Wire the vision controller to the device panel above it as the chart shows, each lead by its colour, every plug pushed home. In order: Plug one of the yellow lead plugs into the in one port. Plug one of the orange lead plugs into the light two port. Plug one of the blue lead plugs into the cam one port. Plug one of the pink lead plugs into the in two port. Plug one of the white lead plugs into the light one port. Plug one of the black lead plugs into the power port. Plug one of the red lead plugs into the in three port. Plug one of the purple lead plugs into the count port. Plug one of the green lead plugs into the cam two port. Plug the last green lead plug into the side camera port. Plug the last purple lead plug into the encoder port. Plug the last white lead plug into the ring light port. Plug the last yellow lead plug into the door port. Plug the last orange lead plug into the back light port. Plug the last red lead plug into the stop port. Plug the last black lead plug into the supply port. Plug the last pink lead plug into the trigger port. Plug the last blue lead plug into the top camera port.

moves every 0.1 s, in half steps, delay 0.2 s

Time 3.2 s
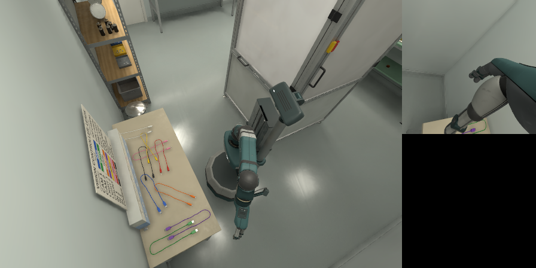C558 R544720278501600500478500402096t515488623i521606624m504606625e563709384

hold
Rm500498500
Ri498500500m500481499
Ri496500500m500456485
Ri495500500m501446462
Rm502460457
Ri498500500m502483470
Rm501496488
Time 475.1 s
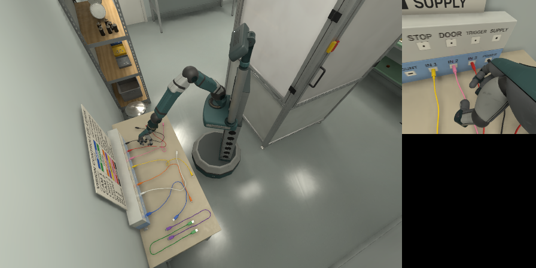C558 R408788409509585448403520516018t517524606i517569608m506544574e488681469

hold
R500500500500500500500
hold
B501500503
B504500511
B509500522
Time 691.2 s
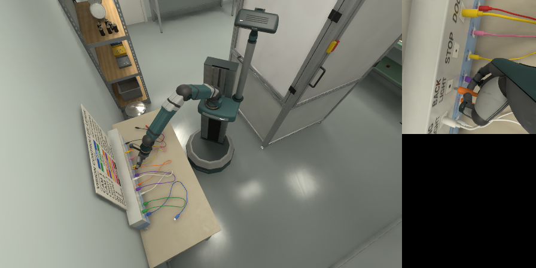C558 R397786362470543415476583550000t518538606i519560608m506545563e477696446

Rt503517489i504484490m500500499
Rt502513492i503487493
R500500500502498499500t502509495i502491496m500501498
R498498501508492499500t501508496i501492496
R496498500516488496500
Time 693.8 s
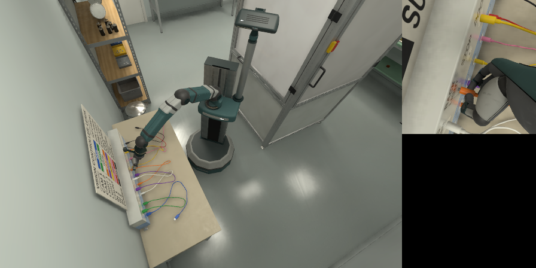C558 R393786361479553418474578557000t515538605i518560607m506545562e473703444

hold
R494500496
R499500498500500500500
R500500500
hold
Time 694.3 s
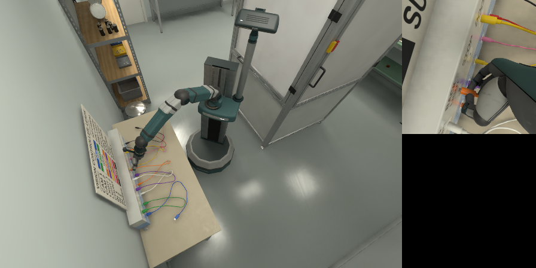C558 R393786361479553418474578557000t514538605i518560608m506545562e474703444

hold
Rt504514492i503486492
Rt501505498i501495498
Rt500499500i500501500
Rt500497500i500503500
Rt500495500i499505500
Rt501489501i499511500m500499505
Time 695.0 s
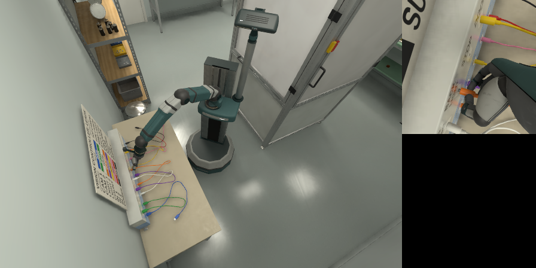C558 R393785361479553418474578557002t514536606i518561608m506545562e474702444

Rt502488501i499507500m500499506
Rt502492501m500500507
Rm500500506
Rt501500500m500500505
hold
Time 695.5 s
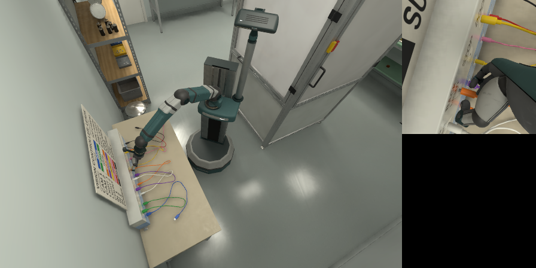C558 R393786361479553418474578557018t516524607i517570608m506544570e474703444

Rm500500502
hold
hold
Rm500500501
hold
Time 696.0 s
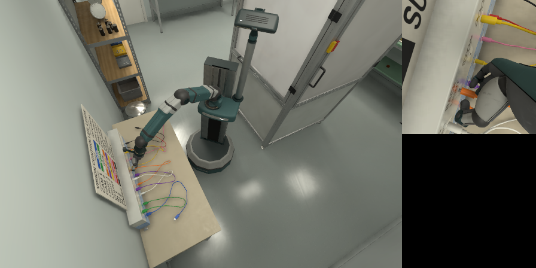C558 R393786361479553418474578557017t517524607i517570608m506544574e474703444

R503500501
Rm499500501
hold
R501498502
R502494506m500500501
R506484515
R509474522m501500500
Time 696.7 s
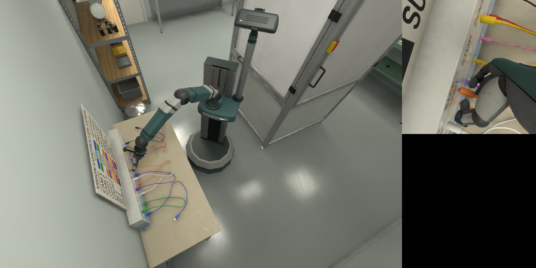C558 R393785361479553418474578557017t517524607i517570608m506543575e474702445

R510472524500502500500
R508476520m500500499
R503488512
R500496504
hold
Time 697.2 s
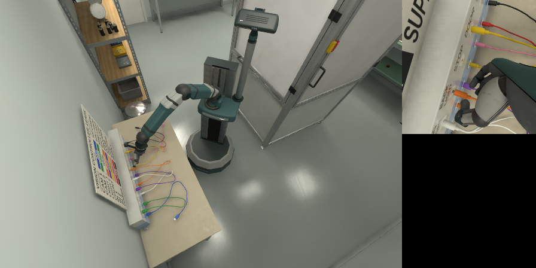C558 R396779367478553418474578557017t517524607i517570608m506543575e477695449

hold
R504510494498502501500t501505500i501495500
R508522488494504502500
R509528486493504503500i501495500
R510526487494504502500i500496500
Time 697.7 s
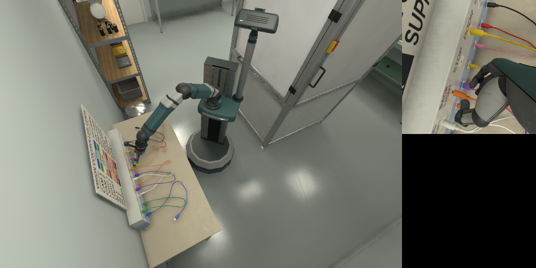C558 R396781366478552418474578557014t517527607i517567608m506543574e477695448

R507520491496502501500t500501500
R504514494496502501500t500502500
Rt499499499i500498499
Rt500503498i501495498m500500498
Rt500500499i500498499m500501500
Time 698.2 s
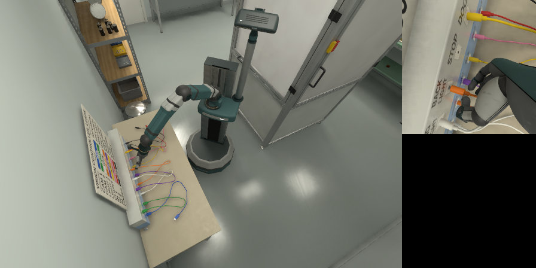C558 R398786363475548416475581554007t518531607i518563608m506543574e477697446

Rt501504499i501497499m500500499
Rt500503501i500496501m500500501
Rt500503501m500500501
Rt500503501i500496501
Rt500503500i501495500
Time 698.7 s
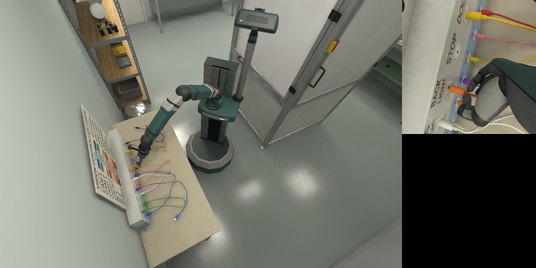C558 R398786363475548416475581553001t518534606i518557608m506543573e477697446

Rt500503500i501495500
Rt500503500i500500499
Rt500501498i500497498
Rt501505496i501494496m500500497
Rt501506496i502492496
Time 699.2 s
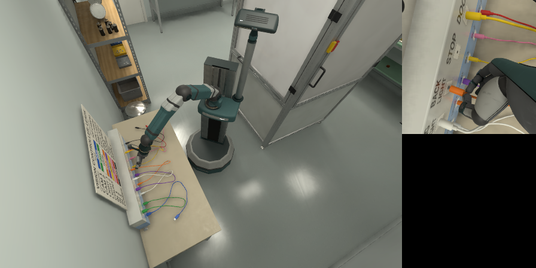C558 R398786363475548416475581553000t518537607i519555608m506543574e477697446

R499500498t500503498i501496498m500500497
R497500497t500502499i500497498m500500497
R494498496t500504498i500495497m500500497
R492498497t500505498i500494497m500500497
R490498496t501506497i501493497m500500497
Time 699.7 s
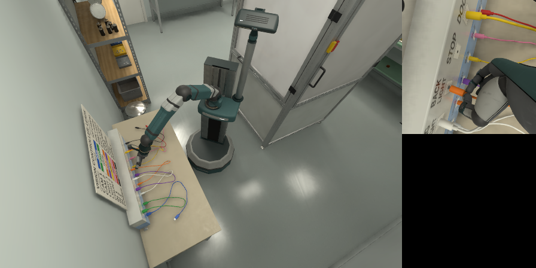C558 R398786363475548416475581554000t518536606i519553607m506544569e477697446

R486500493t501507497m500500497
R481500490t501508496i502492496m500500497
R478498489t501509496i502491495m500500497
R483500490m500501498
hold
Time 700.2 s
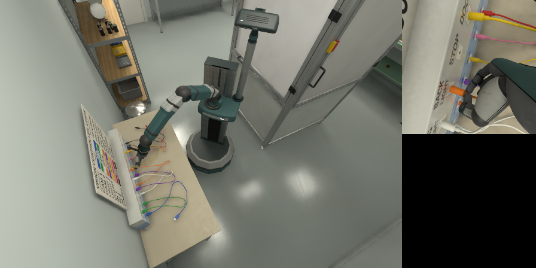C558 R396786363475549416475580554000t518536606i521553607m506544564e476698446

R487496490m500501499
R494496491
R495496493
hold
hold
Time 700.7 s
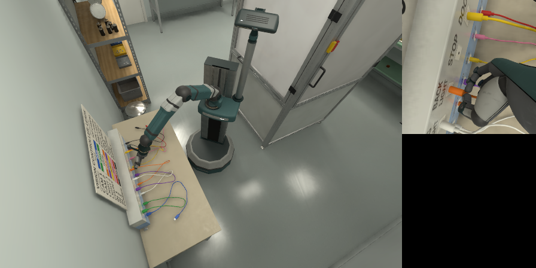C558 R397786363474548416475581554000t519536606i522553607m506545563e476698446

hold
Rt500508496i499493496m500500501
Rt499501499i497500499m500499505
Rt498494499i495512501m500499509
Rt499489501i496516501m500501508
Rt499489501i497517501m500500506
Rt500493501i499508500m500500502
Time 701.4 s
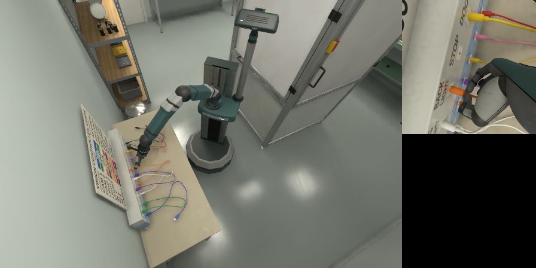C558 R396785363474548416475581553003t517533605i519559607m506544569e476698446

Rt500498500i500502500m500499502
hold
Ri500499500
hold
hold
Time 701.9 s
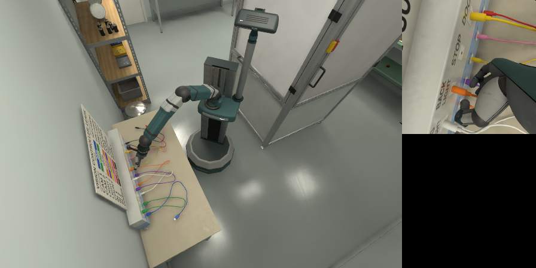C558 R396786363475548416475581554017t517525606i517570607m506543574e476698446

hold
R501500502
hold
hold
hold
R503500501
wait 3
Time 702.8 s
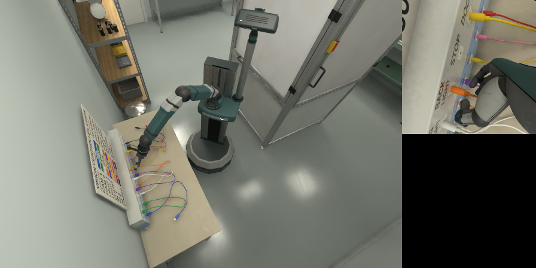C558 R396786363475548416475581554017t517525606i517570607m506543574e476698446

hold
hold
R501500502
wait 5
R501500502
hold
hold
hold
R502500499
hold
R501500502500502500500
hold
R501498502
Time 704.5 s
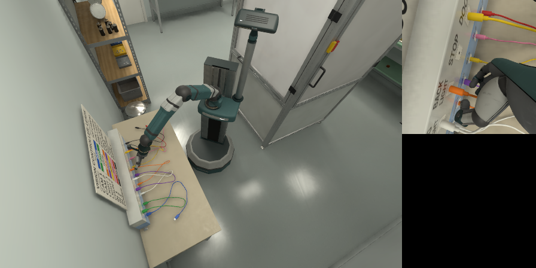C558 R397786363474548416475581554017t517525606i517570607m506543574e476697446

R503498501500500500500
R504492509
R507480519500502500500
R510472526
R510474526500502500500
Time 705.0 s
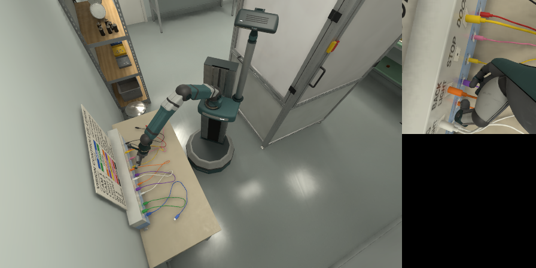C558 R397784366474548416475581554017t517525606i517570607m506543574e478695448

R507482517
R503492507
hold
hold
R512496504505488507500
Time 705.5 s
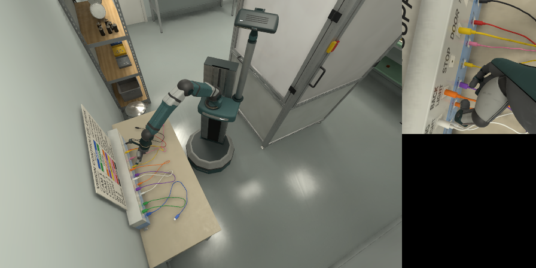C558 R399780370473548416476581554017t517525606i517570607m506543574e480690451

R529492508510472513500
R544488513513456523500
R556488516518444529500
R558492516522436534500
R557494514524432538500
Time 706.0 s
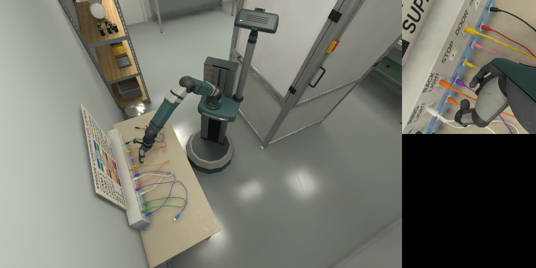C558 R408778372491553416448570550017t517525606i517570607m506543574e484684454

R555500513524432540500
R554504511526434539500
R552504507527434541500
R554504506528432543500
R556506506529432545500
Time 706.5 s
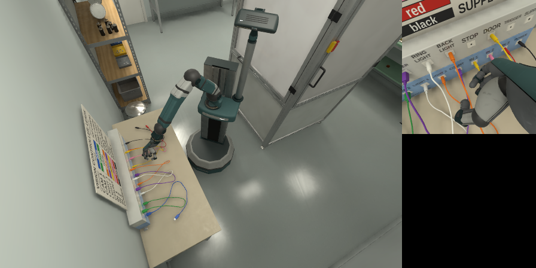C558 R423779377516573433407534515017t517525606i517570607m506543574e491677459

R557508507529434545500
R561512508527434545500
R566516508527434547500
R568522509527436545500
R568528509525440542500
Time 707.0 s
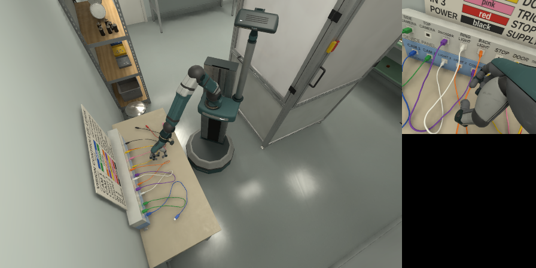C558 R438782381511593465409495458017t517525606i517570607m506543574e497673461

R559526509519452536500
R545520506512466525500
R527512502507482512500
hold
hold
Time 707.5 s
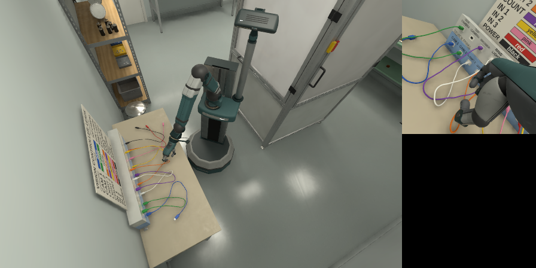C558 R451788384494598481435482426017t517525606i517570607m506543574e501672461

R502500499500500500500
hold
R500500500 B499500499
B492500492
B479500480
R500498504 B464501466
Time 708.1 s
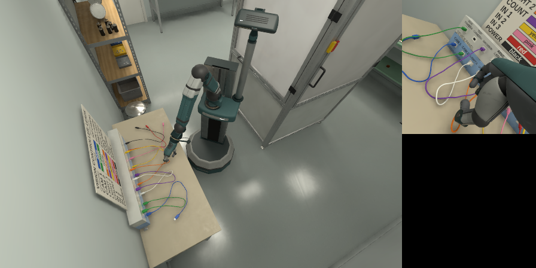C558 R451788384494598481435482426017t517525606i517570607m506543574e501672462

B452502454
B444503447
R500498500 B441503445
B443503446
B449502452
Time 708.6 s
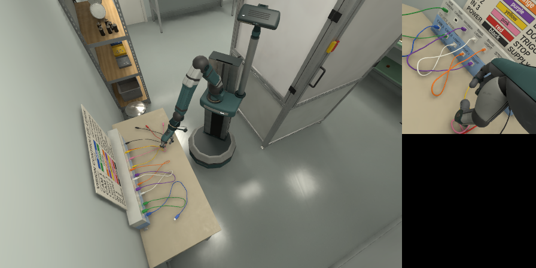C558 R441788419491598482425482437017t517525606i517570607m506543574e504672491

R499502498 B459502462
B472501474
B488501488
R499504496 B499500493
B507500485
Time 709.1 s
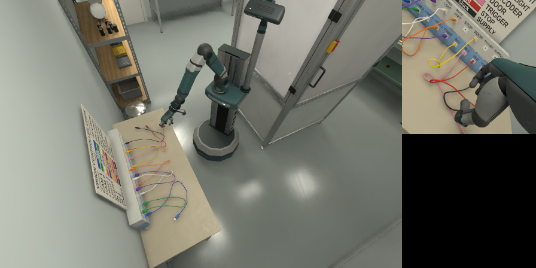C558 R438788454489598483416482448017t517525606i517570607m506543574e509672512

B511500471
B515500459
R498500501 B518500448
B522499438
R498500501 B524499430
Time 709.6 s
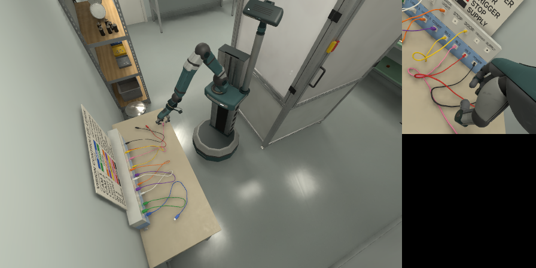C558 R427788460487598485412482456017t517525606i517570607m506543574e501672512

B526499426
B527498423
R499500503 B528498420
B528498421
B527498425
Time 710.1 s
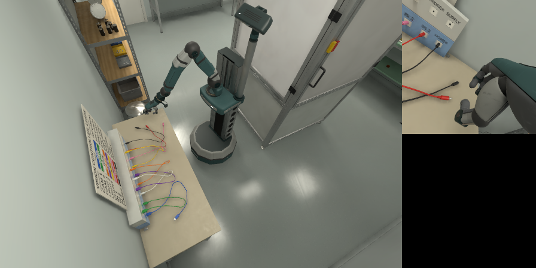C558 R398788487484598489404482481017t517525606i517570607m506543574e483672518

B525498429
R500500500 B522499437
B519499446
R502498499 B516499456
B512499467
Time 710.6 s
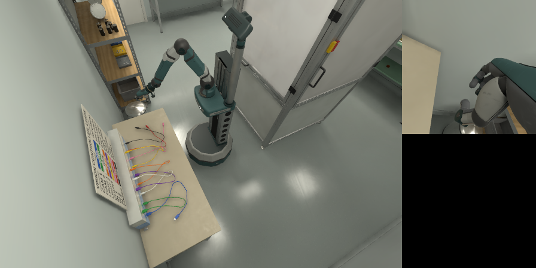C558 R378788519481598493402482506017t517525606i517570607m506543574e469672526

B507500481
R502498499
R501500497
hold
R500500500
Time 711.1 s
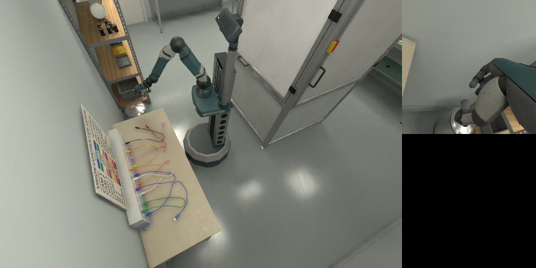C558 R373788530481598495403482515017t517525606i517570607m506543574e465672529

hold
hold
R501500497502498499500
R504502479507488501500
R511502457514476503500
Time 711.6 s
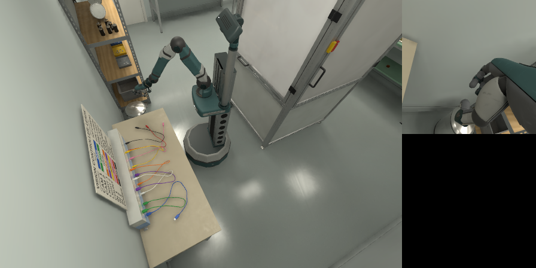C558 R373788529481598495403482514017t517525606i517570607m506543574e465672529

R516508433526462505500
R521514416533452506500
R524522404539444510500
R526528399544438513500
R528536398547436516500
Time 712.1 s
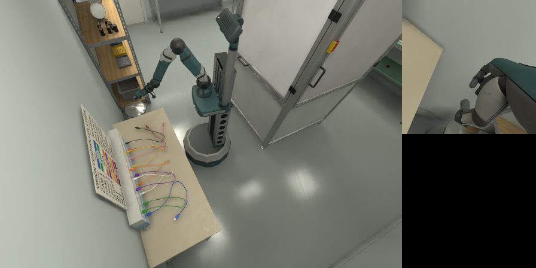C558 R378791513474596512406478473017t517525606i517570607m506543574e465672522

R527540401548436518500
R528546403544438519500
R529550405540442520500
R528554409535448518500
R526554419528456517500
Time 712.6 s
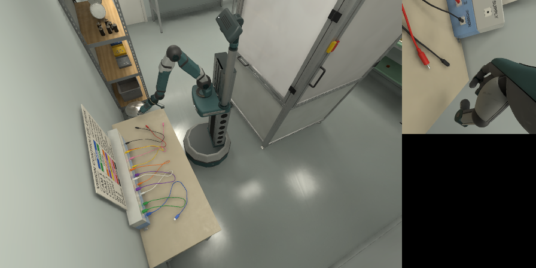C558 R384801488447580528441489420017t517525606i517570607m506543574e458679510

R521546434520466513500
R515534451514476509500
R510518472507486506500
R504506490
hold
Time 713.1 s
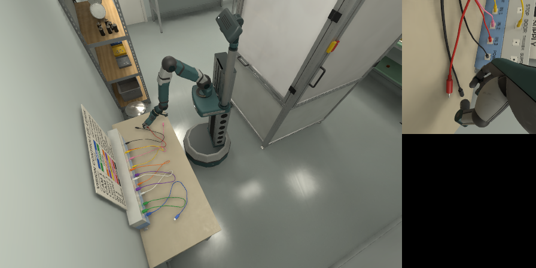C558 R388811474431568525466500406017t517525606i517570607m506543574e452687499

hold
R500516500499500498500
R501530502499502496500
R501532502499502496500
R501528502
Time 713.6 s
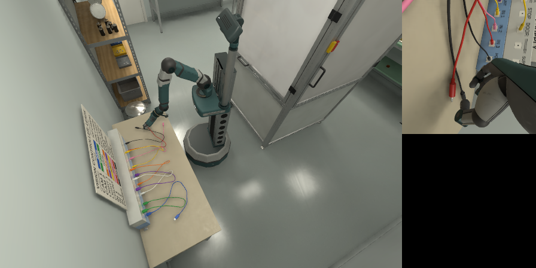C558 R388815474432569525466500406017t517525606i517570607m506543574e450690498

R501522502
R501518502
R506510504
R510502509500502500500
R514500514
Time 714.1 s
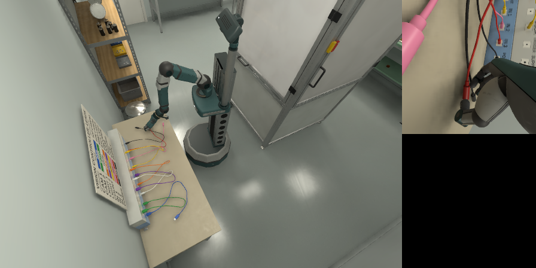C558 R388820474433570525465500406017t517525606i517570607m506543574e447694497

R514500514
R507494508
R502486499
R498476494
R497468493500498500500
